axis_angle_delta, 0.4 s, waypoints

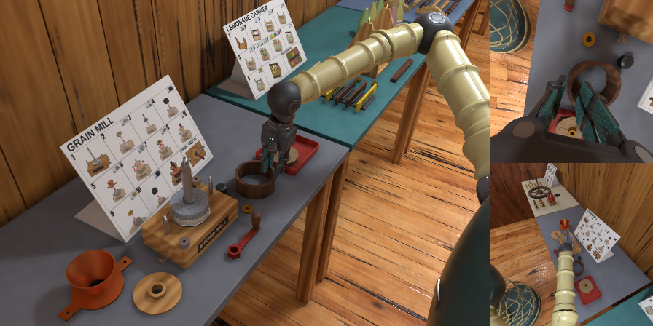R 634 -322 101, 8 -2 -100, 96 -26 8, 27. Base. Camera 397 615 903, 25 -73 -63, -94 -33 0

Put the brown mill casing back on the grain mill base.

position: 0.2 0.1 -1.8; rotation: -0.22 0.13 -0.97 0.2
base: 0.0 0.0 0.0
